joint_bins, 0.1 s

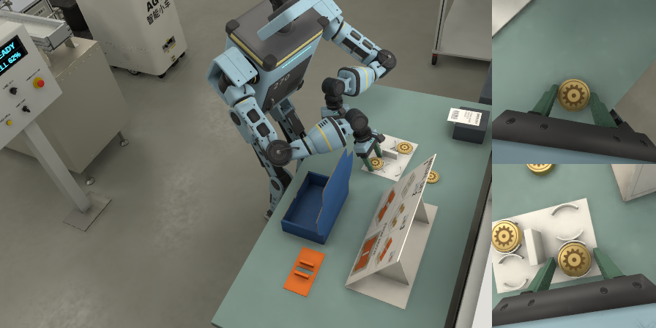R joints 79 14 -64 92 -143 89 50, 562 -27 19, 38 8 -92, 23 -97 1, 71. L joints 77 23 -81 128 -137 95 52, 344 7 16, 23 -22 -95, -68 -73 0, 59. Torso joints 424. Base. Camera 1261 -1081 1423, -57 38 -73, 68 71 -16

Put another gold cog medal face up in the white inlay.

129 128 129 129 129 130 128 165 130 127 130 130 131 130 129 115 128 128 128 128
